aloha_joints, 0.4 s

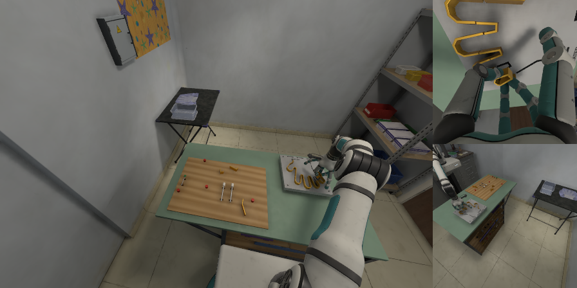R joints 25 64 57 0 59 39, 694 -300 921, -1 0 -100, 44 -90 0, 14, tips 0 -18 146, 89 -29 145, 8 11 145, -9 11 146, -89 -29 145. Torso joints 763. Base. Head 11 44. Camera 24 201 1714, 70 14 -70, 20 -98 0
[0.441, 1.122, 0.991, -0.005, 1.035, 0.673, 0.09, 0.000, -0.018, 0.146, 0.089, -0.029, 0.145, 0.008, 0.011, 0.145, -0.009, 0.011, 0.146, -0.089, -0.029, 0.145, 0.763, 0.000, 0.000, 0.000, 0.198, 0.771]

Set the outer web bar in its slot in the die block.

[0.440, 1.168, 0.931, -0.009, 1.075, 0.688, 0.00, 0.000, 0.004, 0.131, 0.089, -0.029, 0.145, 0.011, -0.003, 0.139, -0.010, -0.008, 0.137, -0.090, -0.029, 0.144, 0.763, 0.000, 0.000, 0.000, 0.198, 0.771]
